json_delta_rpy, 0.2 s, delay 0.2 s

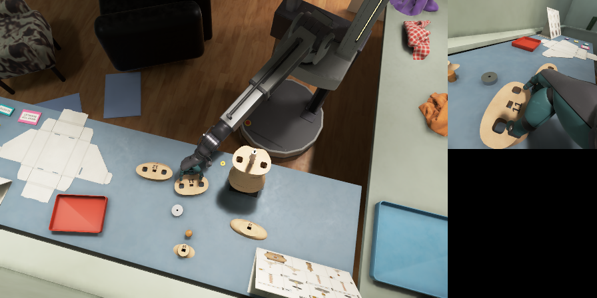R 829 -168 800, 41 29 -87, 58 -81 0, 49, tips 15 1 122, 15 94 121, 7 36 87, -8 31 78, -18 32 70. Base. Camera 1051 150 2178, -29 -18 -94, -52 86 0

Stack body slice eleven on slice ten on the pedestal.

{"arm": {"position": {"x": 6.4, "y": 3.9, "z": -11.1}, "rotation": {"roll": 0.0, "pitch": 0.0, "yaw": 0.2}}}
